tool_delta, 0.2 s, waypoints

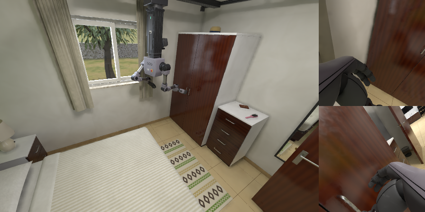R 535 875 2110, 73 29 62, 64 1 -77, 50, tips 15 14 124, 23 79 126, 5 79 125, -14 80 122, -35 80 109. L -45 865 2171, 60 72 -35, -33 -18 -93, 49, tips 15 -15 124, 23 -80 126, 5 -79 125, -14 -80 122, -35 -80 109. Base. Camera 1979, 2 50 86, 100 -5 0

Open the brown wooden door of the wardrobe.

R499501507500500500496t500503500i500496499m500497500r500496500l501496500 L500500500t500500500i500500499m500500500r500501500l500500500 B500500500
